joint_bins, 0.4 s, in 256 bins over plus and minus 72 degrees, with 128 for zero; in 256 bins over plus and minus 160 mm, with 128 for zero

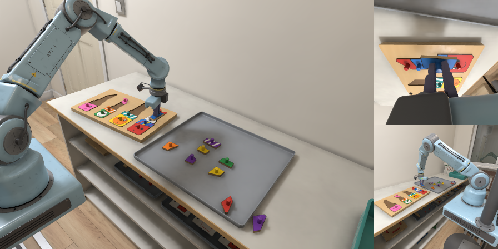R joints -27 55 -37 93 28 58 23, 614 47 89, -3 4 -100, -92 -38 1, 11. Torso joints 519. Base. Camera -6 -645 637, 64 54 -55, 66 -75 4

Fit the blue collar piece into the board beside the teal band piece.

107 136 110 127 144 141 188 1 127 128 128 128
